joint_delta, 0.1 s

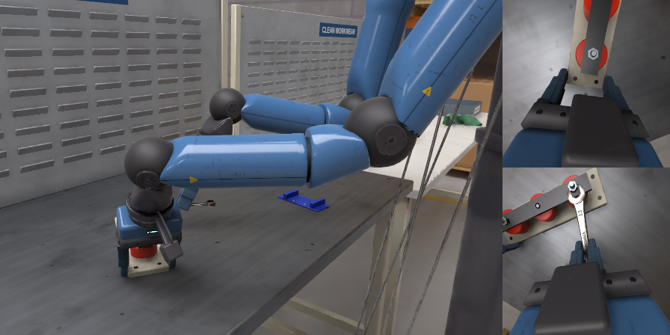R joints -16 5 97 -5 -77 12, 546 -105 57, 42 3 -91, 7 -100 0, 12. L joints -5 24 64 23 -80 -72, 600 85 20, 11 -40 -91, -96 -27 0, 70. Torso joints 785. Base. Camera 503 766 391, -11 -95 -28, -99 11 2

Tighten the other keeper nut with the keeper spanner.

R501495507503498496488 L499497504501502505490 B500500500
